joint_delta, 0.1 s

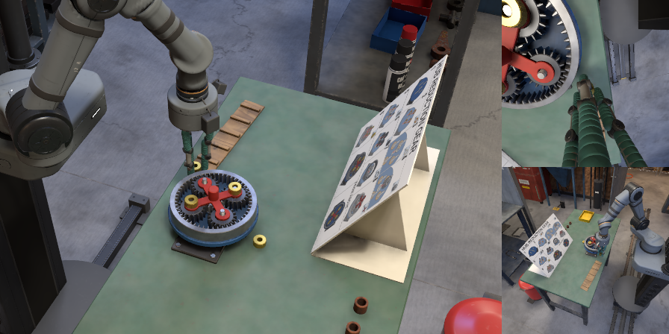R joints 42 -85 21 124 -10 40 95, 395 101 56, 0 0 -100, -88 -47 0, 26. Torso joints 752. Base. Camera 858 -919 1135, -22 68 -70, 94 34 3

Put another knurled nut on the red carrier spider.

R483521472491490549284495 B500500500
